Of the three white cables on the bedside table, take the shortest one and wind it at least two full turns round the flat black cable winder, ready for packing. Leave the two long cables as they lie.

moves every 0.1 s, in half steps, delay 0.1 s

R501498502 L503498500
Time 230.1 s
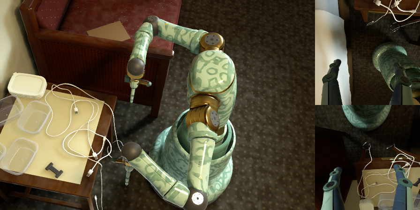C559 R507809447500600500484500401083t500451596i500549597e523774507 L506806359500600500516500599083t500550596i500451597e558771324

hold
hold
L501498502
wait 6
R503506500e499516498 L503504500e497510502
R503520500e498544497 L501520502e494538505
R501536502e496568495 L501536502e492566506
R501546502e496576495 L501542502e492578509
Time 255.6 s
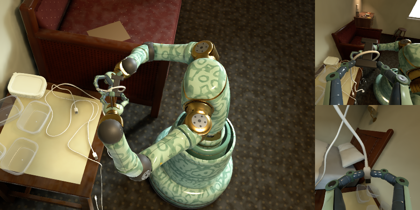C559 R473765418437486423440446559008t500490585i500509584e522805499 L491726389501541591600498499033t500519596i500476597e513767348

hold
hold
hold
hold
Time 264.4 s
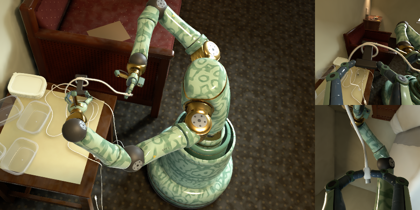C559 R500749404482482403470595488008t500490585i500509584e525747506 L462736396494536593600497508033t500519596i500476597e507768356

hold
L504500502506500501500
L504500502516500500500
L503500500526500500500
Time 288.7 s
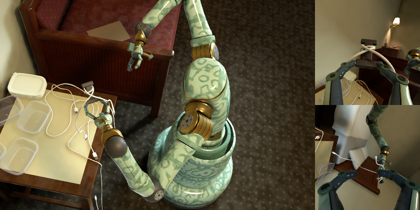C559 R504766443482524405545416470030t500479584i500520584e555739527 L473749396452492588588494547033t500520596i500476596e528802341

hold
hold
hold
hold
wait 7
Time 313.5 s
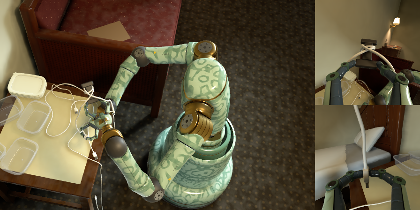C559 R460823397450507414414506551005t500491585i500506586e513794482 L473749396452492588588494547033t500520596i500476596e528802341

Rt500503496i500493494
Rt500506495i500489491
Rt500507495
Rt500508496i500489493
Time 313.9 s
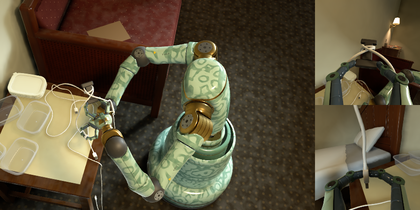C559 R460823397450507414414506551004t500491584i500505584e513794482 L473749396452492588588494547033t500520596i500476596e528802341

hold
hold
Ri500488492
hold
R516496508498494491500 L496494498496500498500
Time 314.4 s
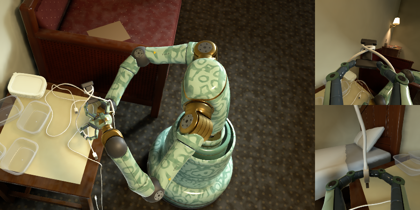C559 R460823397450508414414507550004t500491584i500506585e513794482 L473749396452492588588494547033t500520596i500476596e528802341

R536494517494486477500 L485488494486500496500
R562488527489482463500 L468484489475504491500
R588480537487482454500 L451482480467510488500
R606468546482484445500e517462579 L440488473460518488500
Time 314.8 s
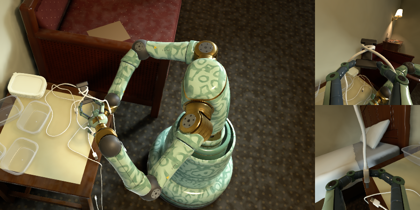C559 R475821403465513407415537538003t500491584i500505585e514789493 L464746392457513589590497544033t500520596i500476596e522792342

R615452549475486436500 L434500471457528491500
R618436549468490428500 L435514473464534493500t500483494i500527491
R614422547464494426500 L439532474476534496500
R603406543460494427500e547484572 L450552479493528498500t500479492i500531487
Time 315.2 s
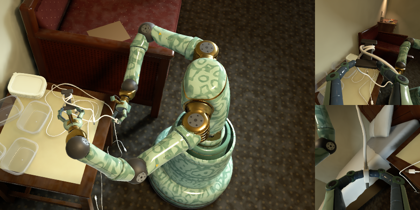C559 R499806414476505403446582518003t500491584i500505585e522783512 L450752386481535592598500520032t500520596i500476596e509776353

R592394539457494432500e548486564 L461568483506518498500t500477490i500535484
R576382532456492438500e545490554 L473582486516502498500t500478491i500533485
R557370524454490445500e534490537 L488596492520484499500t500484495i500524492
R533364512453488450500e516488518 L503604495518470501500
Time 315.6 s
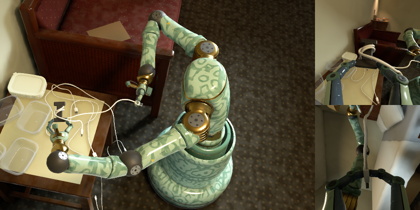C559 R512783421479486403484598489003t500491584i500505585e531779524 L445768384481526595598497520032t500520596i500477596e509785354

R508360501457486455500 L521604501511464501500
R485362491459486458500 L539600507502464499500
R461368483464488457500t500507496i500488491 L555598515492468496500
R437378476467488452500 L569588522482478494500
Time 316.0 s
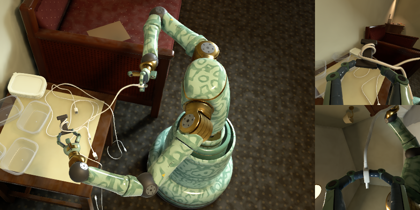C559 R507750419479462410523588458003t500491584i500505585e528773520 L454793385456526586588497547033t500520596i500477596e528805342

R418392471468488444500 L580572526476488489500
R401410466467490436500e456474435 L591554528472500487500
R388430461467492429500e456474422 L600534530470512488500
R378454456466494422500 L607512532473522488500
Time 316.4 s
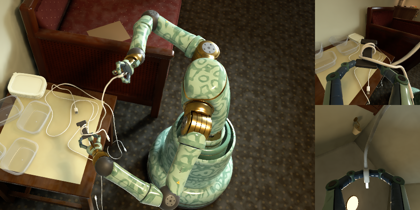C559 R487733412467455417559559445003t500491584i500505585e519767506 L471803390459545579588499547033t500520596i500477596e544801332

R371482454466494415500 L610492533475534491500
R374512454461494409500 L612466531486544496500
R380544455457494404500 L612444529499550498500t500481493i500529489
R396572460454492404500 L607424525516546500500t500478491i500533486
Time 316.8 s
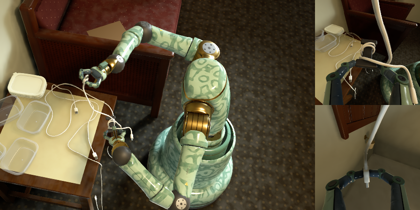C559 R456737400440466428580481443003t500491584i500505585e512768487 L498795398489553584599499514032t500520596i500477596e550798329

R420594467451490403500 L596408521531536501500t500475488i500536481
R446610474449490403500 L576398516543520499500t500472486i500539478
R472620481447488404500 L558394512546504500500t500470483i500541473
R494620489442486408500e504568486 L537394509540490499500t500469482i500543471
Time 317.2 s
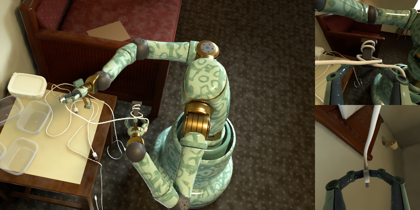C559 R445763394429488431543415471003t500491584i500505585e510779476 L513773401498526597600497503031t500519596i500477596e550805332

R513612497438486409500 L515400506533478499500t500472485i500540476
R527600502435484411500 L498408504523472500500t500474488i500538480
R536588507434486414500 L486416501513468500500t500482493i500528489
R546576510431488417500 L473424498503468500500t500485495i500524492
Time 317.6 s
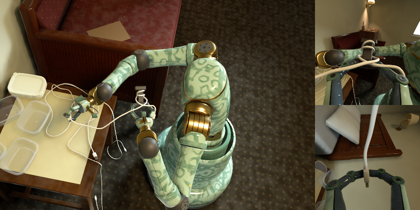C559 R450782394432499427487402514003t500491584i500505585e514797477 L512755402480512597598496521032t500519596i500477596e548797329

R554568511430488418500 L463430496494472499500
R561560516428488419500 L455438492488476497500
R568550518427488420500 L447444491485480497500
R565538517429490426500 L445454492485488497500
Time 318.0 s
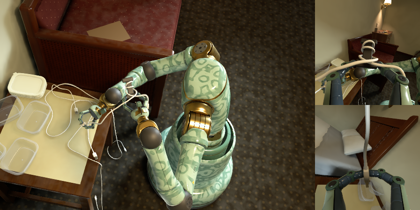C559 R465797398439497421429457556003t500491584i500505585e526819478 L500740400462521590592497540032t500520596i500477596e548775326

R554528516433494435500e567568488 L453468492486494496500
R544518514436496446500e567558478 L460482491489498496500
R540510512440498450500e569550465 L465488492493500498500
R530506509456500464500e555534469 L476490496496500498500
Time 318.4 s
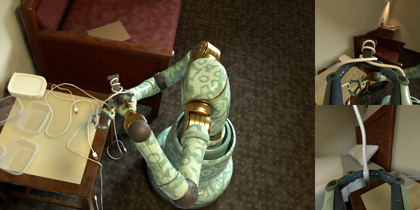C559 R473801400438487423422511561003t500491584i500505585e542833473 L491737398461528588591497541032t500520596i500477596e549760327

R514502504479500483500i500488490 L492494499497500500500
R504498502
hold
hold
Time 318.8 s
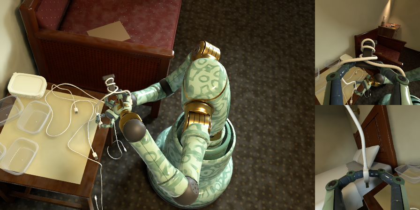C559 R474801401437485424423522560003t500491584i500505585e545834471 L490736397462529588591497541033t500520596i500477596e549758328

hold
hold
R501498504 L505488496489500496500
R499498508 L507478489478500492500
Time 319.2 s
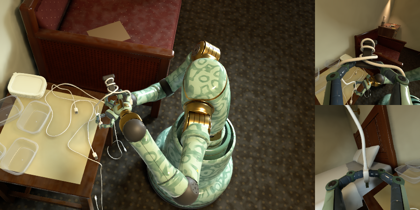C559 R474801401437485424423522560003t500491584i500505585e545834471 L490735396462535586591497541033t500520596i500477596e549757328

R498498517 L512470483466500489500
R495498522 L511462476455500485500
R493498523 L513458474452500482500
R493498521 L513462477456500484500
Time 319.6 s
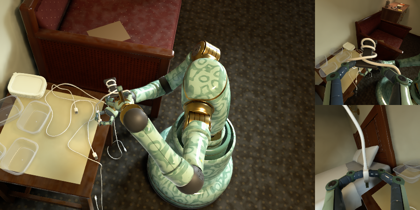C559 R473801405437485424423522560003t500491584i500505585e544834475 L492729391467561572591499542032t500520596i500477596e550740335

R497498515 L509468485468500489500
L505476496
R505498493 L499484511508500504500
R509498480 L493486526526500510500
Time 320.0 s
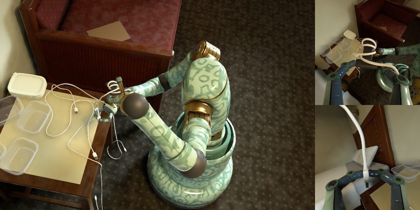C559 R473801405437485424423522560003t500491584i500505585e543834476 L492724391469567567591500542032t500520596i500477596e550734340

R511498476 L492494535537500514500
R511498476 L492500535540500515500
L496500521526500510500
R505498496
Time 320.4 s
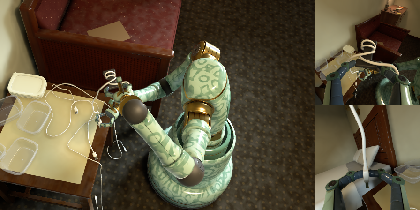C559 R474801401437485424423522560003t500491584i500505585e545834471 L490723396464548580591499541032t500520596i500477596e549740336

hold
hold
hold
hold
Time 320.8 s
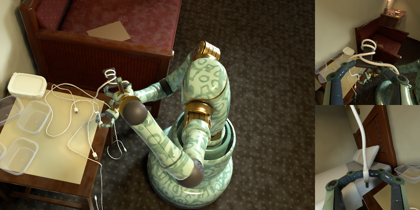C559 R474801401437485424423522560003t500491584i500505585e545834471 L490723396464548580591499541032t500520596i500477596e549740336

R501498502
R501500502
hold
hold
hold
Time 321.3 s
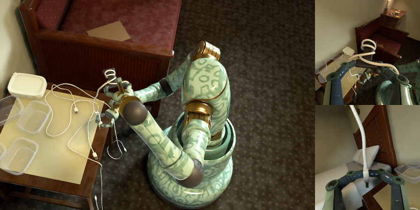C559 R474801401437485424423522560003t500491584i500505585e545834471 L490723396464548580591499541032t500520596i500477596e549740336

L495500494501496502500
L486502486503494500500
L481504479504492502500
Rt500505497i500490492 L477506477504490502500
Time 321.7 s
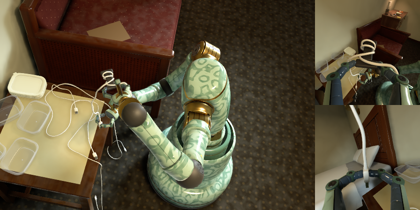C559 R474801401437485424423522560003t500491584i500505585e545834471 L488724394462547580590498544032t500520596i500477596e549741335

Rt500502499i500496498 L474508477504488502500
Rt500499500i500501500 L474514477505488503500
R506502508t500497500i500503500 L477528477505488503500
R513506513t500495500i500505500 L478542479505486503500
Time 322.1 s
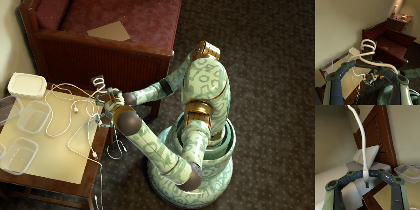C559 R474801401437485424423522560006t500490585i500506585e545835472 L482727389454543578586498552033t500520596i500477596e548746333

R521512524t500486500i500515499 L482560484505484503500
R530516532t500491500i500513500 L486576486507484505500
R543514538i500509500 L488586489507484505500
R553508537 L491590492505484503500
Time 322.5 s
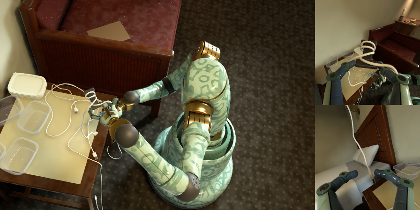C559 R480805407437485424423522560029t500479585i500518585e552838478 L477741384444538574579498561032t500520596i500477596e549761327

R560498534t500501500 L496586495505484503500
R562490527 L499580498505486503500
R551488519 L500566500502490503500e497582505
R533490512 L503550500501494502500e508554504
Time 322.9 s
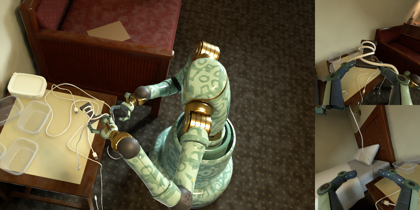C559 R493804414437485424423522560030t500480585i500520585e563841482 L476761383435533568571497570033t500520596i500477596e547784327

R516494508 L504532502501496502500e504536505
L504518502e502522503
L501508502
hold
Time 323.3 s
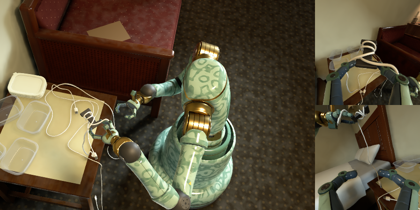C559 R495803415437485424423522560030t500480585i500520585e564842482 L476766383433532567570497571033t500520596i500477596e548789327

hold
hold
hold
hold
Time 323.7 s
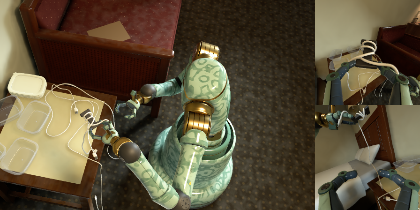C559 R495803415437485424423522560030t500480585i500520585e564841482 L476767383433533567570497571033t500520596i500477596e548789327

hold
hold
hold
hold
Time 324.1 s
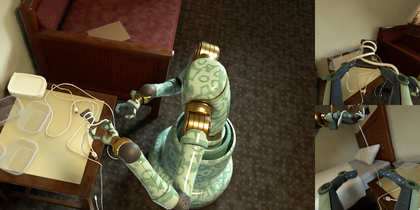C559 R495803415437485424423522560030t500480585i500520585e564841482 L476767383433533567570497571033t500520596i500477596e548789327

hold
hold
hold
hold
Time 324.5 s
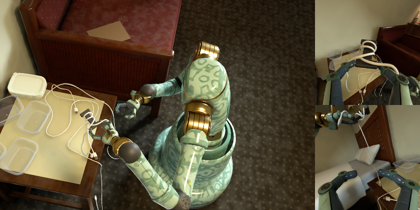C559 R495803415437485424423522560030t500480585i500520585e564841482 L476767383433533567570497571033t500520596i500477596e548789327

hold
hold
hold
hold
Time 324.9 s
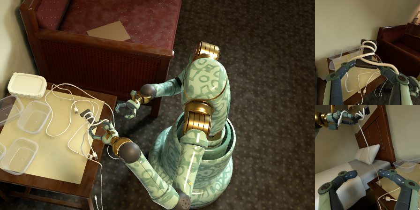C559 R495803415437485424423522560030t500480585i500520585e564841482 L476767383433533567570497571033t500520596i500477596e548789327

hold
hold
hold
hold
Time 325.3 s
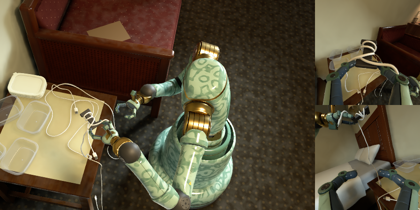C559 R495803415437485424423522560030t500480585i500520585e564841482 L476767383433533567570497571033t500520596i500477596e548789327

hold
hold
hold
hold
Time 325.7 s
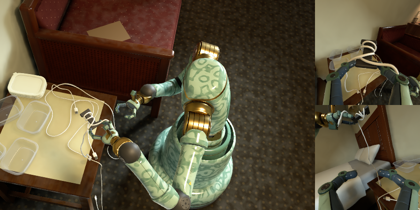C559 R495803415437485424423522560030t500480585i500520585e564841482 L476767383433533567570497571033t500520596i500477596e548789327

hold
hold
hold
hold
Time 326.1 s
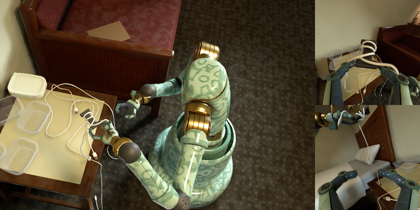C559 R495803415437485424423522560030t500480585i500520585e564841482 L476767383433533567570497571033t500520596i500477596e548789327

hold
hold
hold
hold
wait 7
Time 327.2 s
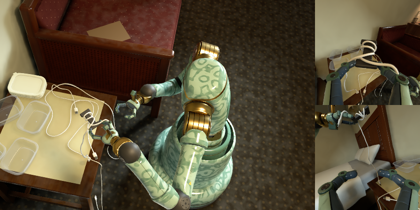C559 R495803415437485424423522560030t500480585i500520585e564841482 L476767383433533567570497571033t500520596i500477596e548789327

hold
hold
hold
hold
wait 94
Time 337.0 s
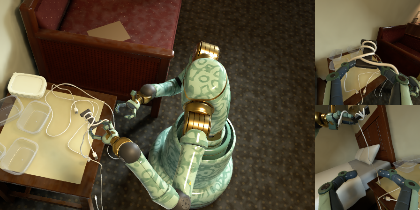C559 R495803415437485424423522560030t500480585i500520585e564841482 L476767383433533567570497571033t500520596i500477596e548789327

hold
hold
hold
hold
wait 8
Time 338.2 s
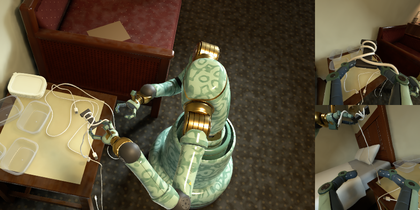C559 R495803415437485424423522560030t500480585i500520585e564841482 L476767383433533567570497571033t500520596i500477596e548789327

hold
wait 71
Le497508502
Le488520507
Le483526511
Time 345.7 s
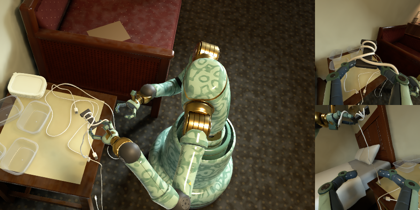C559 R495803415437485424423522560030t500480585i500520585e564841482 L476767383433532567570497571033t500520596i500477596e547791328

Le480530513
Le478526515
L497498505
L488498507
